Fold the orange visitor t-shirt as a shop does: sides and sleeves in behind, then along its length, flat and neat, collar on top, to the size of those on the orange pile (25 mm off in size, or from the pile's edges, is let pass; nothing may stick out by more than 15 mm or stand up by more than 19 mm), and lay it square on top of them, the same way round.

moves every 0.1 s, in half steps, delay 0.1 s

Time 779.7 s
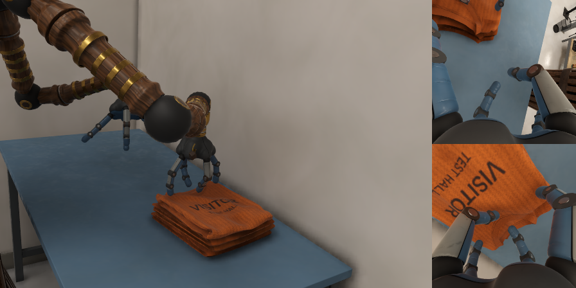C517 R491642587500600500434500575035t500473679i597500678m500527679r403500679e475559484 L427618615514579440517438423030t500525679i646500657m500475679r355500659e318593668

hold
L498500499
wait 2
R496516499 L498498499
R496532499499502502500
R498536499
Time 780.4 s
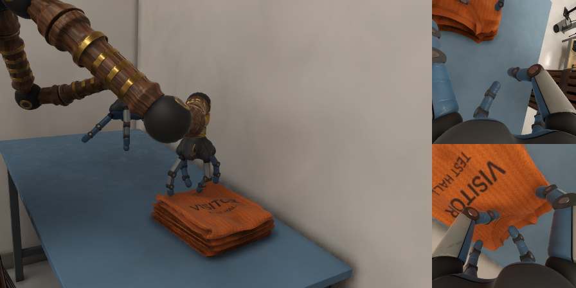C517 R491643587500600500434500575035t500473679i597500678m500527679r403500679e475560484 L427618615514579440517438423030t500525679i646500657m500475679r355500659e318593668

R498532499
R498528499
R498520499
hold
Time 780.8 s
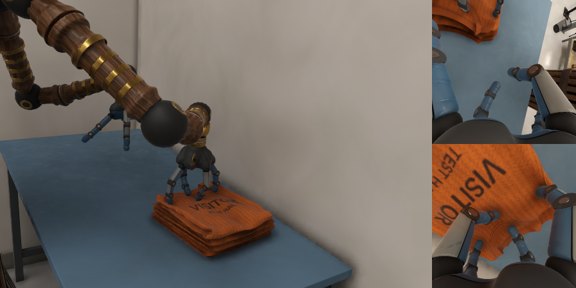C517 R491651587499600500435500576034t500473679i597500678m500527679r403500679e473563486 L427618615514579440517438423030t500525679i646500657m500475679r355500659e318593668

R496508499 L498500499
hold
hold
hold
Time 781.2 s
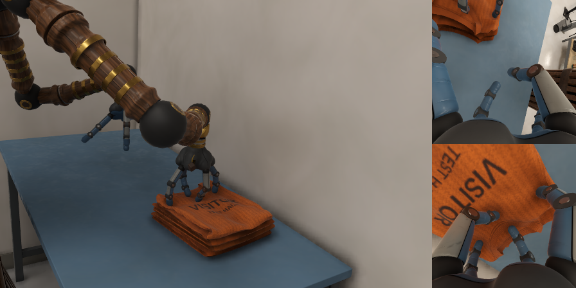C517 R491651587500600500435500576034t500473678i598500678m500527679r402501678e473563486 L427618615514579440517438423030t500525679i646500657m500475679r355500659e318593668

R498506499
R498494499
R498480499
R498470499
R499462497e514482497
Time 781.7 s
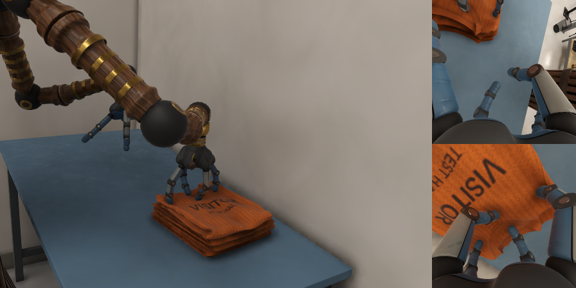C517 R491649587500600500435500576034t500473679i597500678m500527679r403500679e473562485 L427618615514579440517438423030t500525679i646500657m500475679r355500659e318593668

R504466491500494500500
R511474483500488500500
R521482472500482500500
R531488463500476500500
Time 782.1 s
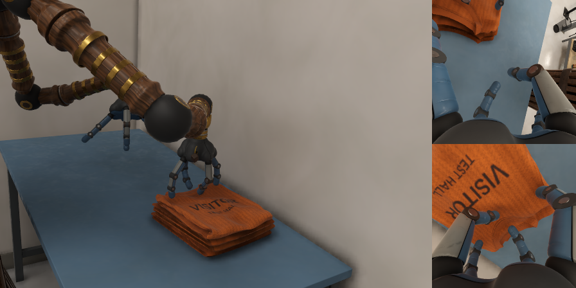C517 R492643585500600500431500573035t500473679i597500678m500527679r403500679e476558483 L427618615514579440517438423030t500525679i646500657m500475679r355500659e318593668

R535494458500472500500
R532502461500474500500
R525508469500480500500
R514510480500486500500
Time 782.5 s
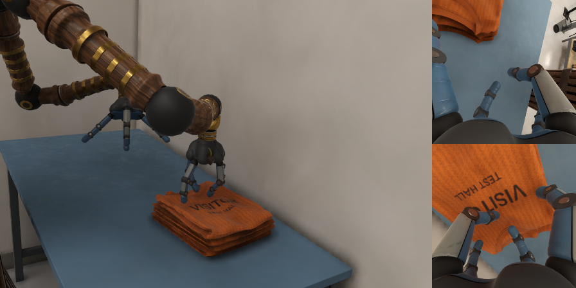C517 R501642575500600500417500556035t500473679i597500678m500527679r403500679e477552475 L427618615514579440517438423030t500525679i646500657m500475679r355500659e318593668

R506516489
R499522497500498500500
R496528500
R498532499
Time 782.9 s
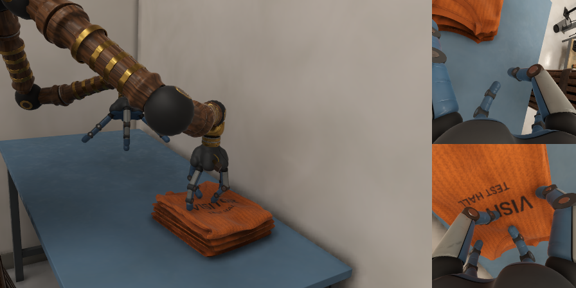C517 R502646573499600500414499552035t500473679i597500678m500527679r403500679e477552475 L427618615514579440517438423030t500525679i646500657m500475679r355500659e318593668

R498526499
R497516501
hold
hold
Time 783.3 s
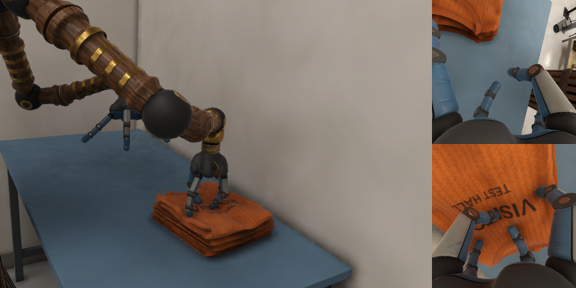C517 R502651573499600500414499552034t500473678i597500678m500526678r403500679e476555476 L427618615514579440517439423030t500525679i646500657m500475679r355500659e318593668

R498506499
hold
hold
R498504499
R498494499
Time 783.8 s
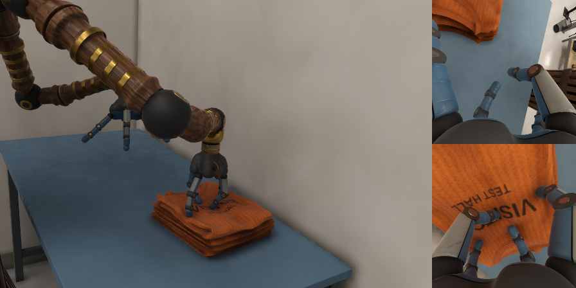C517 R502651573499600500414499552033t500473678i597500678m500526678r403500679e476555476 L427618615514579440517438423030t500525679i646500657m500475679r355500659e318593668

R498482499
R498470499
R498462499
R501460498e512478496
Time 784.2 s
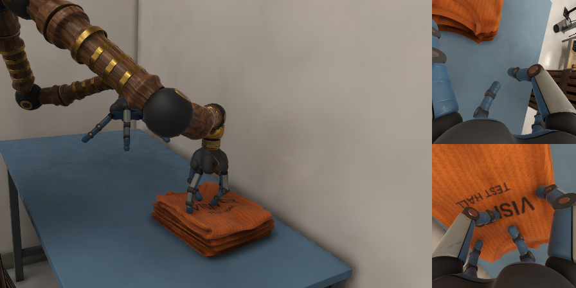C517 R503646573500600500414500552034t500473679i597500678m500527679r403500679e476553475 L427618615514579440517438423030t500525679i646500657m500475679r355500659e318593668

R506460496
R514464492
R518472492
R510484495
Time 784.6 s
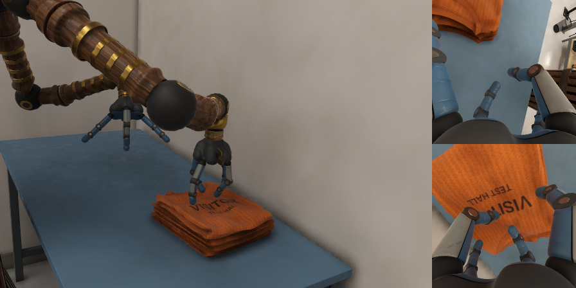C517 R505639572500600500415500552034t500473679i597500678m500527679r403500679e478549473 L427618615514579440517438423030t500525679i646500657m500475679r355500659e318593668

hold
hold
R511504493
R527510485
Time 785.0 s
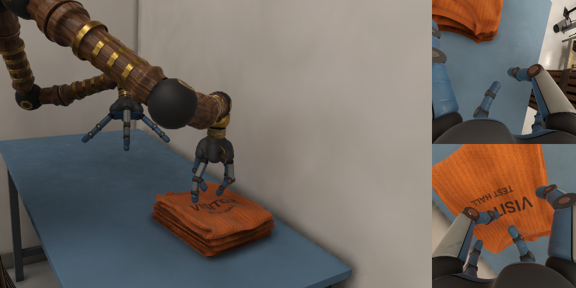C517 R506638572500600500414500552034t500473679i597500678m500527679r403500679e479548473 L427618615514579440517438423030t500525679i646500657m500475679r355500659e318593668

R535514481
R534516483501502498500
R526518488
R516518491
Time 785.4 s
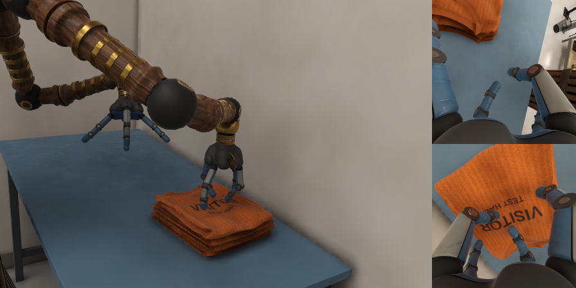C517 R514642568500600500415500553034t500473679i597500678m500527679r403500679e478548472 L427618615514579440517439423030t500525679i646500657m500475679r355500659e318593668

R506518496
R498522499
R496528500
R497530501
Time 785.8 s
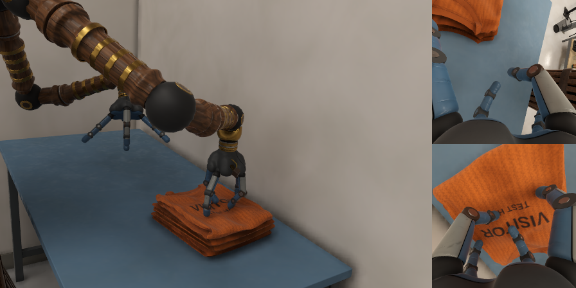C517 R516648567500600500415500553034t500473679i597500678m500527679r403500679e477550473 L427618615514579440517439423030t500525679i646500657m500475679r355500659e318593668

R497524501
R498516499
hold
R496504499
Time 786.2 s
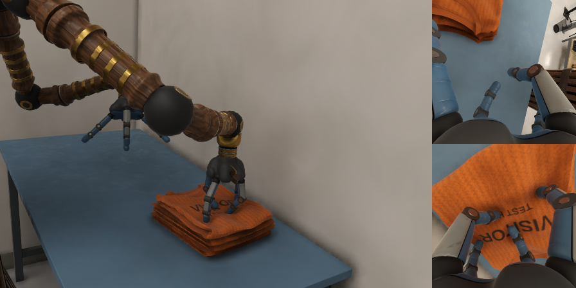C517 R516651567500600500415500552034t500473679i598500678m500526678r403500679e477552474 L427618615514579440517439423030t500525679i646500657m500475679r355500659e318593668

hold
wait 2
R496502499
R496492499
R498480499e508486501
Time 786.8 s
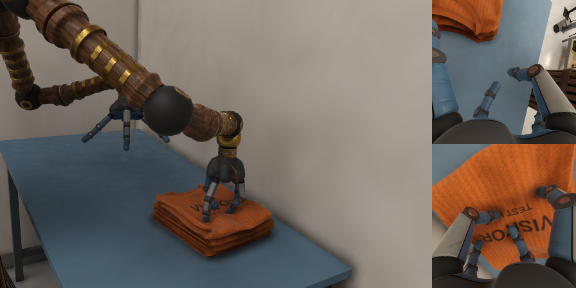C517 R516651567500600500415500552034t500473679i597500678m500526678r403500679e477552474 L427618615514579440517438423030t500525679i646500657m500475679r355500659e318593668

R498470499
R498464499
R501466496500502500500
R507472488500506500500
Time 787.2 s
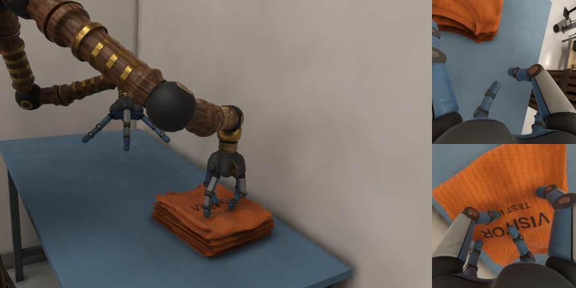C517 R516646567500600500415500553034t500473679i597500678m500527679r403500679e478549473 L427618615514579440517438423030t500525679i646500657m500475679r355500659e318593668

R517480479500514500500
R523488472500518500500
R526496471500518500500
R523502472500518500500
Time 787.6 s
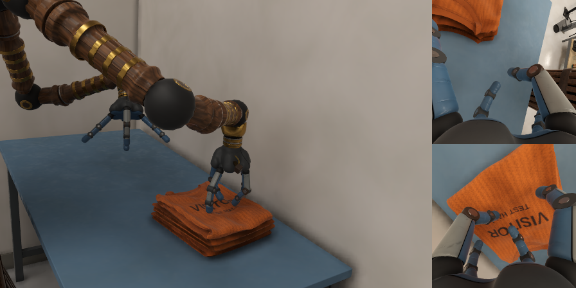C517 R520641562500600500420500560034t500473679i597500678m500527679r403500679e477547470 L427618615514579440517438423030t500525679i646500657m500475679r355500659e318593668

R519506477498514499500
R512510485498510499500
R505516493
R498522499
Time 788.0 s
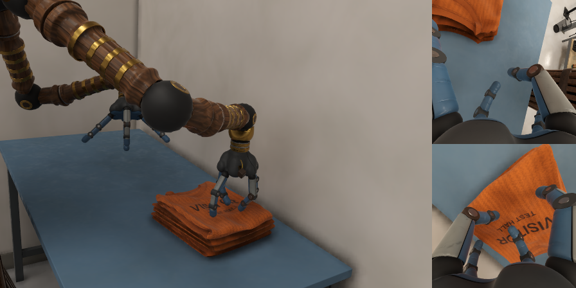C517 R525643557500600500427500569034t500473679i597500678m500527679r403500679e476549468 L427618615514579440517439423030t500525679i646500657m500475679r355500659e318593668

R496528500
R496530500
R498524499
R498516499e503502510
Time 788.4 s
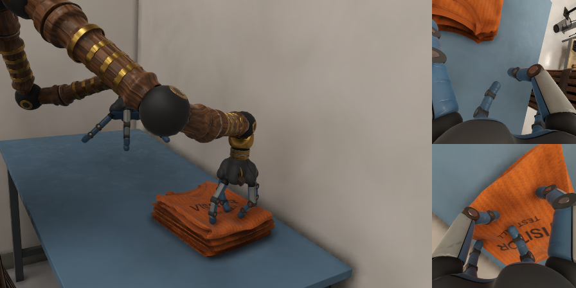C517 R525650557500600500427500569034t500473679i597500678m500527679r403500679e475552470 L427618615514579440517439423030t500525679i646500657m500475679r355500659e318593668

hold
hold
R497504501
hold
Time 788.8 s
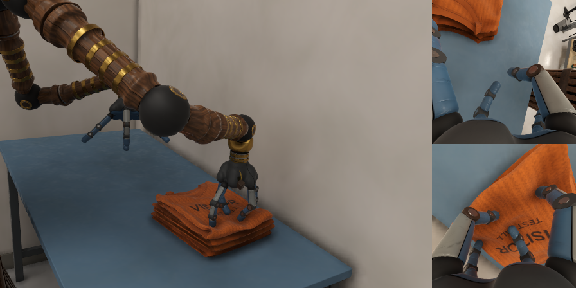C517 R525651557500600500427500569034t500473679i597500678m500527678r402500679e475552470 L427618615514579440517438423030t500525679i646500657m500475679r355500659e318593668

hold
R496500499
R496492499
R498480499
R497468501
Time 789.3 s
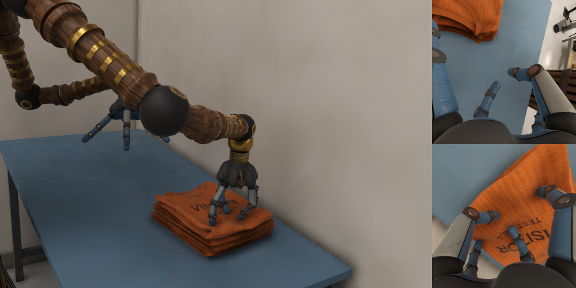C517 R525650557500600500427500569034t500473679i597500678m500527679r402500679e475551470 L427618615514579440517438423030t500525679i646500657m500475679r355500659e318593668

R497464501
R497476501
R496490499
hold
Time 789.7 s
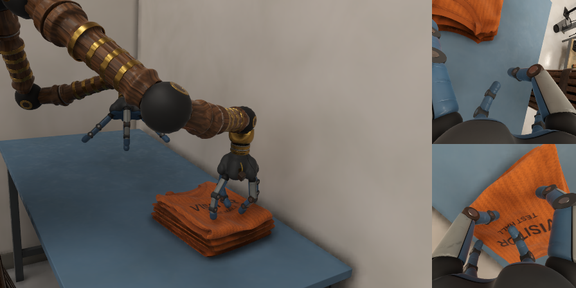C517 R525645557500600500427501569034t500473679i597500678m500527679r403500679e476549469 L427618615514579440517438423030t500525679i646500657m500475679r355500659e318593668

hold
R498488495502498501500
R496480488502496501500
R494482476500494500500
R491488469500490500500
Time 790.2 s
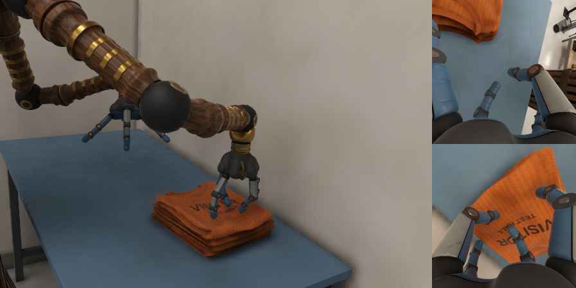C517 R525643556500600500426500568034t500473679i597500678m500527679r403500679e475548466 L427618615514579440517438423030t500525679i646500657m500475679r355500659e318593668

R493494463500490500500
R494500466500492500500
R494506472500494500500
R494512481500494500500
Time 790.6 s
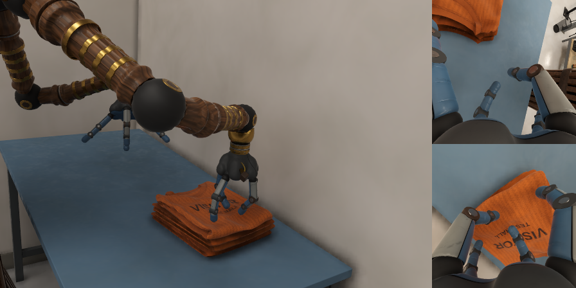C517 R524642548500600501422500562034t500473679i597500678m500527679r403500679e472546460 L427618615514579440517438423030t500525679i646500657m500475679r355500659e318593668

R497518492
R498522499
R497528501e505508515
R497530501
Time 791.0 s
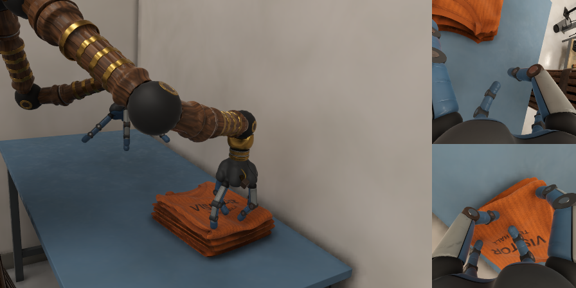C517 R524646546500600501420499560034t500473679i597500678m500527679r403500679e471548459 L427618615514579440517438423030t500525679i646500657m500475679r355500659e318593668

R498524499
R496516499
R496508500
hold
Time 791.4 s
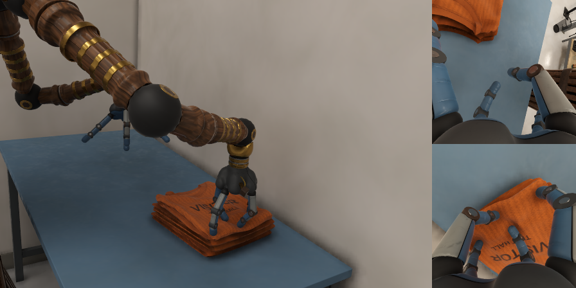C517 R524651546500600501420499560034t500473679i597500678m500527679r402500679e471549461 L427618615514579440517439423030t500525679i646500657m500475679r355500659e318593668

hold
hold
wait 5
R496502499
R496492499
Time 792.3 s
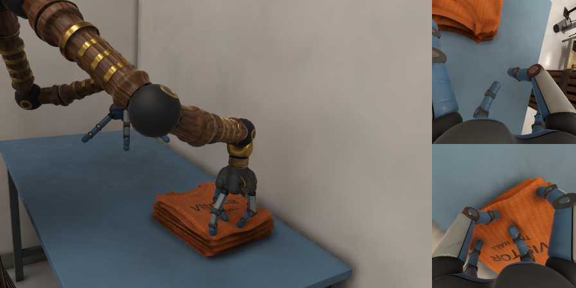C517 R524651546500600500420500560034t500473679i598500678m500527679r402500679e471549461 L427618615514579440517438423030t500525679i646500657m500475679r355500659e318593668

R496482500
R497470501
R497460501
R497448503500502500500
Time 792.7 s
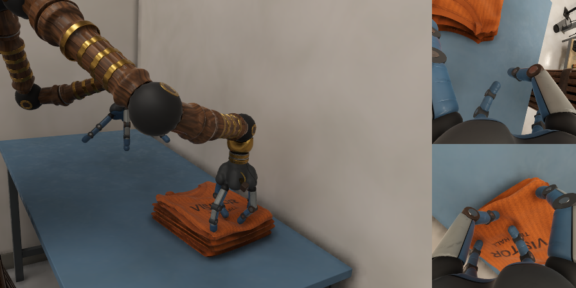C517 R524647546500600501420500560034t500473679i597500678m500527679r403500679e471548460 L427618615514579440517439423030t500525679i646500657m500475679r355500659e318593668

R496440509500504500500
R495436518500506500500
R496434522499508502500
R497438525499510502500e525472514
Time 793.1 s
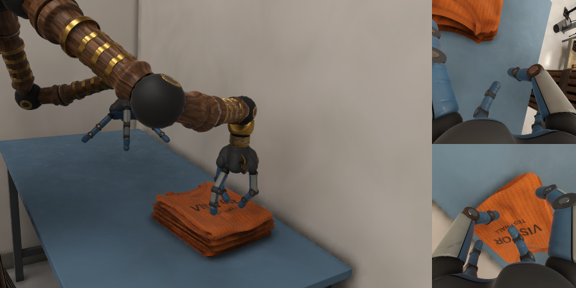C517 R523633548500600501423500563034t500473679i597500678m500527679r403500679e473544458 L427618615514579440517438423030t500525679i646500657m500475679r355500659e318593668

R498444523500508500500e522474515
R497454518500506500500
R499468515500506500500
R497484507
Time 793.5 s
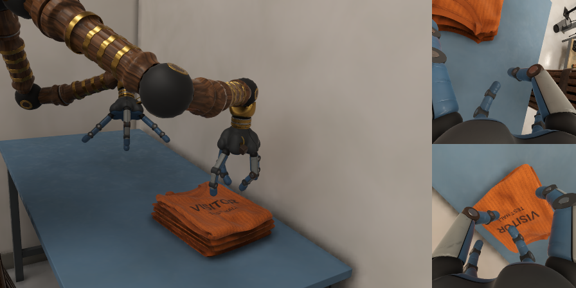C517 R523622553500600500427500568034t500473679i597500678m500527679r403500679e476538459 L427618615514579440517438423030t500525679i646500657m500475679r355500659e318593668

hold
hold
hold
R514498509
R530498518500502500500
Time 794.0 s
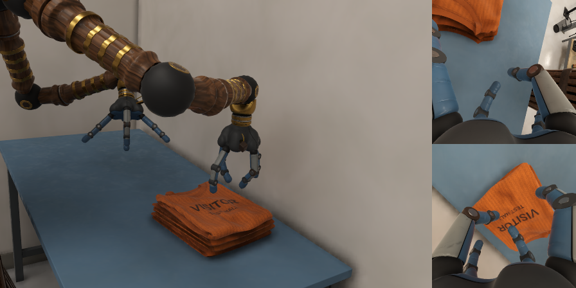C517 R524621553500600500427500569034t500473679i597500678m500527679r403500679e477538460 L427618615514579440517439423030t500525679i646500657m500475679r355500659e318593668

R533500521500504500500
R531502520498504499500
R532502518498504499500
R530502518501504498500
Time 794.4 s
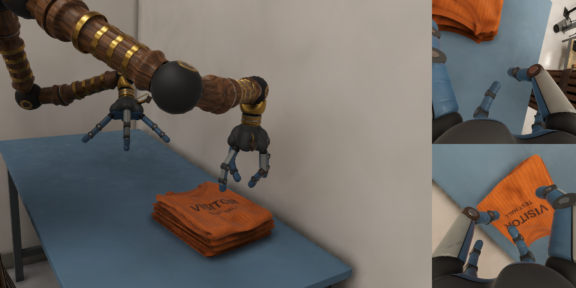C517 R532622558499600500429500571034t500473679i597500678m500527679r403500679e481538467 L427618615514579440517439423030t500525679i646500657m500475679r355500659e318593668

R528502517501504498500
R528502517501504498500
R527504514501504498500
R527506514
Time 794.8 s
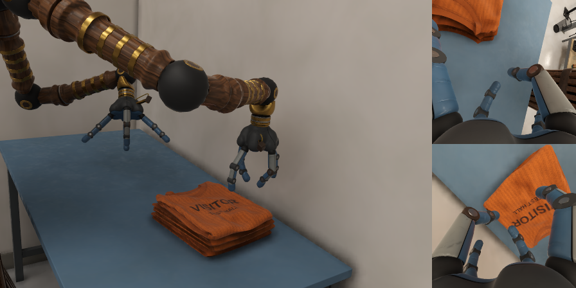C517 R539623562499600500431499573034t500473679i597500678m500527679r403500679e484538473 L427618615514579440517439423030t500525679i646500657m500475679r355500659e318593668

R527508514500504500500e515496534
R525508514
R523510513499504497500
R521510512
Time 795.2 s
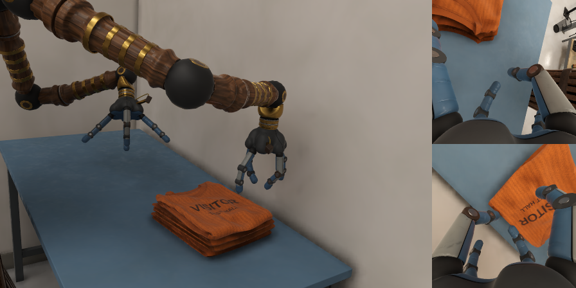C517 R546626565499600500433499575034t500473679i597500678m500527679r403500679e486537480 L427618615514579440517439423030t500525679i646500657m500475679r355500659e318593668

R512504507
hold
hold
hold
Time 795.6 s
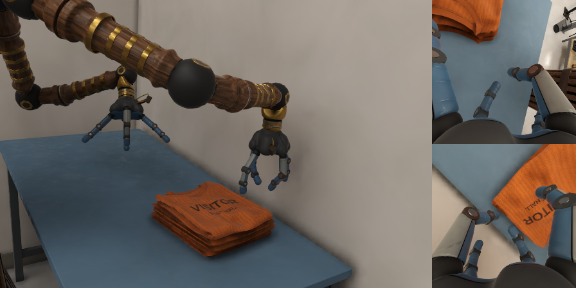C517 R548627566499600500434500575034t500473679i597500678m500527679r403500679e487538483 L427618615514579440517439423030t500525679i646500657m500475679r355500659e318593668

hold
R493518502501502498500
R491538501
R491548501
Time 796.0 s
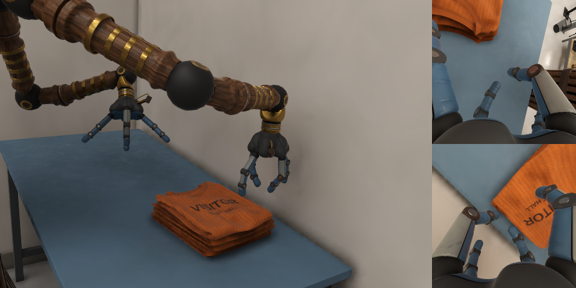C517 R547630566500600500435500576034t500473679i597500678m500527679r403500679e487539483 L427618615514579440517438423030t500525679i646500657m500475679r355500659e318593668

R493548502
R492548499e496518516
R494540500
R496532499
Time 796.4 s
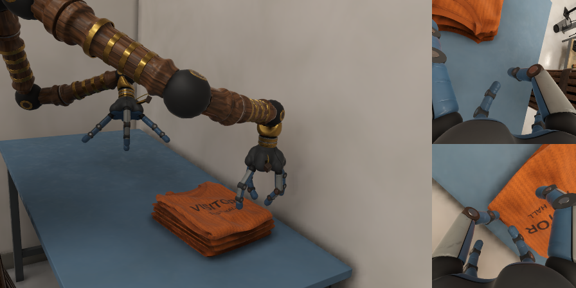C517 R547641566500600500435500576034t500473679i597500678m500527679r403500679e485544485 L427618615514579440517439423030t500525679i646500657m500475679r355500659e318593668

R496530500
R496532500
R497530501
R497524501
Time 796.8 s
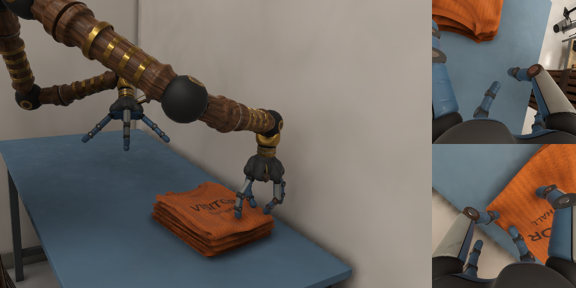C517 R546649566500600500435500576034t500473679i597500678m500527679r403500679e484548487 L427618615514579440517439423030t500525679i646500657m500475679r355500659e318593668

R496518499
hold
R496506500
hold
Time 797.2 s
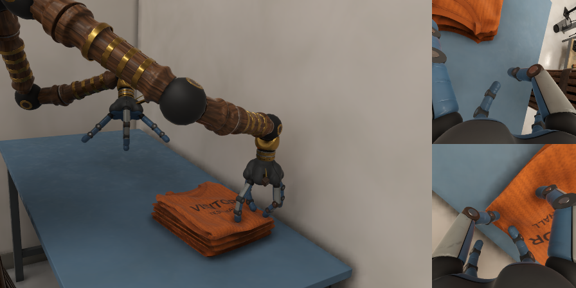C517 R546651566501600500435501576033t500474678i597500678m500527678r403500679e483549488 L427618615514579440517438423030t500525679i646500657m500475679r355500659e318593668

hold
hold
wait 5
R496494499
R496480499
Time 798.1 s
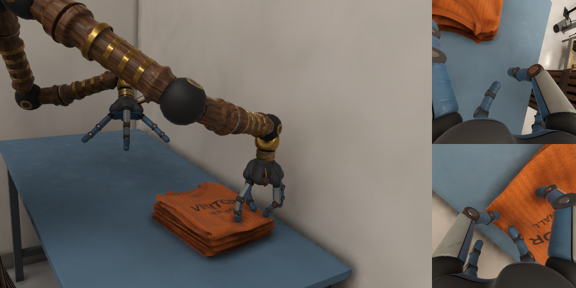C517 R546651566501600500435501576033t500474678i597500678m500527678r403500679e483549488 L427618615514579440517438423030t500525679i646500657m500475679r355500659e318593668

R497470501
R497464501e508480497
R496474500
hold
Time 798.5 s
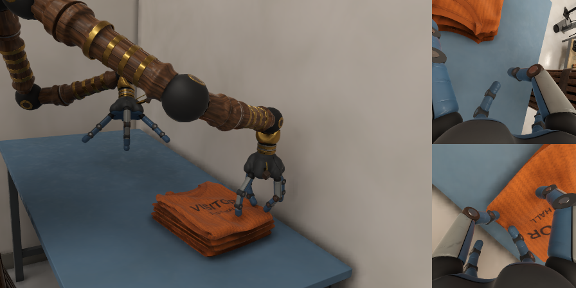C517 R547645566501600500435500576034t500473679i597500678m500527679r403500679e484547486 L427618615514579440517439423030t500525679i646500657m500475679r355500659e318593668

hold
hold
R490488492500496500500
R480478484500490500500
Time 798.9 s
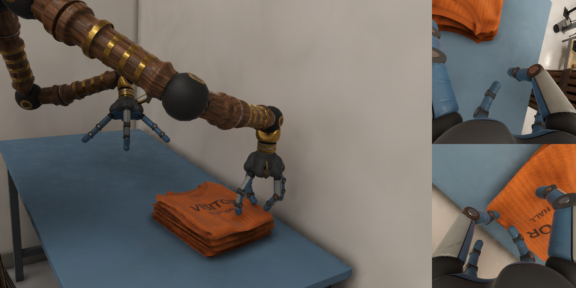C517 R546645566500600500434500575035t500473679i597500678m500527679r403500679e484546486 L427618615514579440517438423030t500525679i646500657m500475679r355500659e318593668

R467480475500484500500
R454488470501480503500
R449494466501480503500
R450500468500480500500e485498460
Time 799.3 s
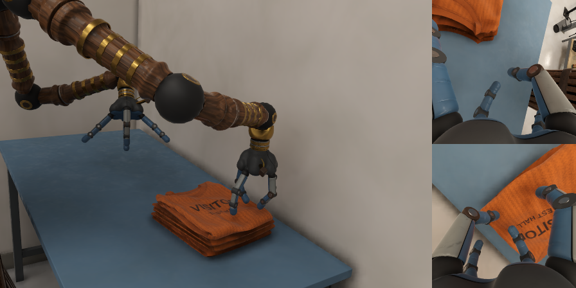C517 R539641560500600500425500566035t500473679i597500678m500527679r403500679e482545477 L427618615514579440517438423030t500525679i646500657m500475679r355500659e318593668

R462506477500484500500
R474512484499490502500
R486518492
R494524498499498502500
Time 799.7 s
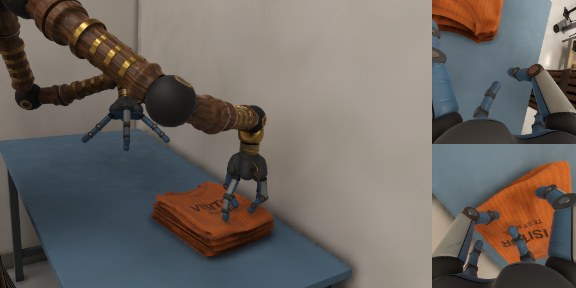C517 R531644555500600500419500558035t500473679i597500678m500527679r403500679e478545469 L427618615514579440517438423030t500525679i646500657m500475679r355500659e318593668

R497528501
R497530501
R498524499
R498516499
